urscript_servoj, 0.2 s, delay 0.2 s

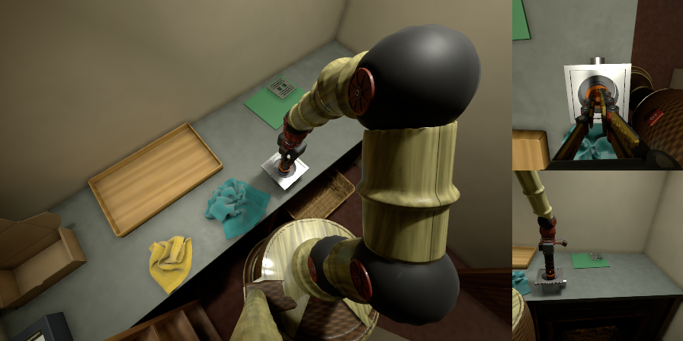R joints -3 -4 45 112 1 26 -125, 425 23 128, 2 0 -100, -80 -60 -1, 9. Torso joints 278. Base. Head -6 65. Camera 35 185 927, 42 -5 -91, -11 -99 0
servoj([-0.0519, -0.0722, 0.7835, 1.9536, 0.0107, 0.4585, -2.1746])
rq_move(238)
set_torso([0.278])
set_base([0.000, 0.000, 0.0000])
set_head([-0.1054, 1.1334])

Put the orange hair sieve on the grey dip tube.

servoj([-0.0296, -0.0331, 0.7743, 1.9205, 0.0654, 0.5069, -2.2448])
rq_move(242)
